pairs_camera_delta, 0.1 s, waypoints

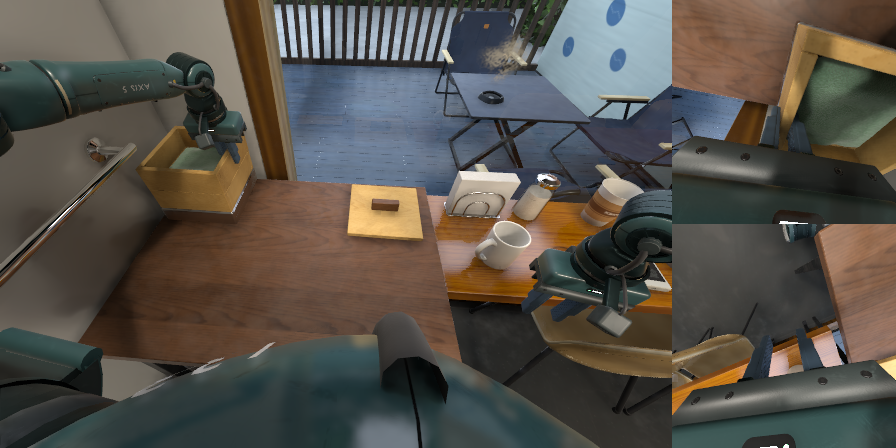R 340 140 445, 0 66 75, -96 -22 19, 34. L -255 -163 664, 1 48 88, -100 -8 5, 12. Base. Head 11 49. Camera 534, 0 -66 -75

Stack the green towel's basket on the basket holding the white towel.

R: position x=+0 y=+0 z=+0 | L: position x=+0 y=+4 z=+5 rotation rx=+0.0 ry=-0.3 rz=+0.2 grip=-12 | base forward=+0 left=+0 turn_left=+0.0 | head pan=+0.1 tilt=+0.0
